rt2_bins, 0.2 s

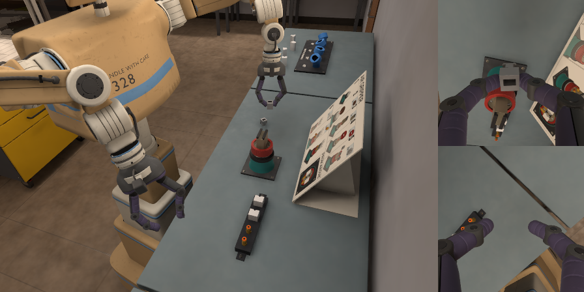R 453 -330 255, 41 -5 -91, -59 -77 -23, 39, tips 0 -28 146, 0 28 147. L 416 277 182, 8 -17 -98, 89 45 0, 15, tips 0 15 146, 0 -17 146. Base. Camera 788 -593 780, -44 63 -64, 85 52 -7

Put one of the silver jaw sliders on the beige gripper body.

0 128 128 128 128 128 128 176 128 128 128 128 128 128 135 94 138 128 128 115 255 128 128 128 128 127 128 128 128 128
